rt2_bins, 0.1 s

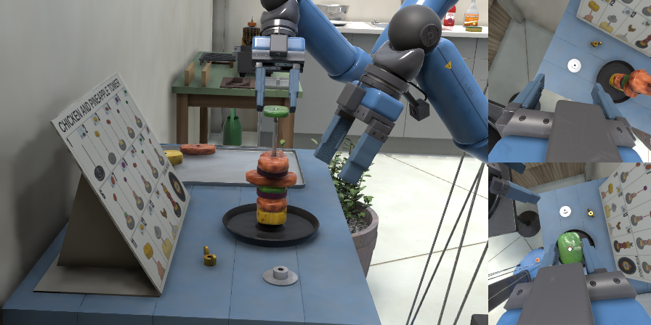R 558 113 246, 10 57 -82, 98 -18 0, 48. L 504 325 199, 46 5 -88, 10 -100 0, 94. Base. Camera 778 1197 474, -14 -94 -30, -99 14 3

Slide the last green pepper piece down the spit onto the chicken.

0 128 129 126 128 128 128 133 128 128 128 128 128 128 0 128 128 128
